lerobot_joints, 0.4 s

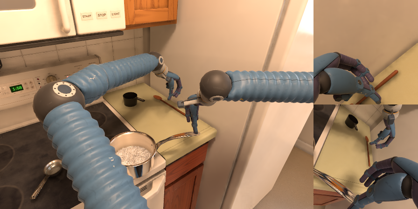R joints 124 4 -87 101 -101 85 -98, 581 272 172, 1 -2 -100, 96 29 0, 55, tips 15 6 144, 23 76 142, 6 76 142, -10 77 137. L joints -40 133 45 82 135 -46 -27, 868 375 126, 4 -4 -100, -75 66 -6, 26, tips 15 -23 145, 23 -64 142, 6 -63 141, -9 -32 69. Torso joints 235. Camera -33 323 631, 84 12 -53, 15 -99 1
{"right_j1.pos": 124.2, "right_j2.pos": 4.4, "right_j3.pos": -86.8, "right_j4.pos": 101.0, "right_j5.pos": -101.1, "right_j6.pos": 85.3, "right_j7.pos": -98.4, "right_grip.pos": 47, "right_thumb_x.pos": 15.2, "right_thumb_y.pos": 6.5, "right_thumb_z.pos": 143.7, "right_index_x.pos": 22.9, "right_index_y.pos": 76.0, "right_index_z.pos": 141.9, "right_middle_x.pos": 5.8, "right_middle_y.pos": 76.3, "right_middle_z.pos": 141.8, "right_ring_x.pos": -10.3, "right_ring_y.pos": 77.4, "right_ring_z.pos": 137.4, "left_j1.pos": -39.5, "left_j2.pos": 132.9, "left_j3.pos": 45.3, "left_j4.pos": 82.4, "left_j5.pos": 135.5, "left_j6.pos": -46.1, "left_j7.pos": -26.6, "left_grip.pos": 22, "left_thumb_x.pos": 14.9, "left_thumb_y.pos": -23.0, "left_thumb_z.pos": 145.0, "left_index_x.pos": 23.2, "left_index_y.pos": -63.9, "left_index_z.pos": 141.7, "left_middle_x.pos": 6.4, "left_middle_y.pos": -63.4, "left_middle_z.pos": 141.0, "left_ring_x.pos": -8.6, "left_ring_y.pos": -31.5, "left_ring_z.pos": 69.1, "t1.pos": 234.9}

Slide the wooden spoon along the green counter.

{"right_j1.pos": 123.7, "right_j2.pos": 4.4, "right_j3.pos": -87.3, "right_j4.pos": 101.4, "right_j5.pos": -101.8, "right_j6.pos": 84.9, "right_j7.pos": -97.7, "right_grip.pos": 47, "right_thumb_x.pos": 15.3, "right_thumb_y.pos": 6.2, "right_thumb_z.pos": 143.6, "right_index_x.pos": 22.8, "right_index_y.pos": 76.1, "right_index_z.pos": 141.8, "right_middle_x.pos": 5.8, "right_middle_y.pos": 75.6, "right_middle_z.pos": 141.5, "right_ring_x.pos": -10.3, "right_ring_y.pos": 78.0, "right_ring_z.pos": 137.4, "left_j1.pos": -48.4, "left_j2.pos": 136.7, "left_j3.pos": 47.6, "left_j4.pos": 75.3, "left_j5.pos": 138.2, "left_j6.pos": -42.7, "left_j7.pos": -32.4, "left_grip.pos": 24, "left_thumb_x.pos": 14.9, "left_thumb_y.pos": -19.2, "left_thumb_z.pos": 144.0, "left_index_x.pos": 23.2, "left_index_y.pos": -64.3, "left_index_z.pos": 141.7, "left_middle_x.pos": 6.4, "left_middle_y.pos": -64.2, "left_middle_z.pos": 142.1, "left_ring_x.pos": -9.5, "left_ring_y.pos": -31.5, "left_ring_z.pos": 70.3, "t1.pos": 234.7}
